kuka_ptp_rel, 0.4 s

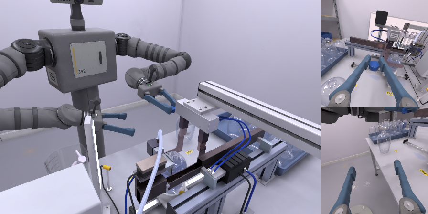R joints 66 60 -100 134 -1 -15 -109, 414 -20 97, 39 87 -31, 91 -41 0, 124. L joints 81 31 -96 126 33 -110 -51, 604 47 228, 98 -9 -18, -9 -100 0, 25. Camera 1012 -470 564, -60 66 -45, 72 69 5

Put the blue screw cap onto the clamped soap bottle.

R: PTP_REL {A1 -4.53, A2 15.33, A3 1.98, A4 -0.21, A5 -7.96, A6 19.72, A7 -6.82}
L: PTP_REL {A1 -2.70, A2 -18.67, A3 4.63, A4 -21.08, A5 4.56, A6 -9.37, A7 2.95}
L: GRIP(0.9)
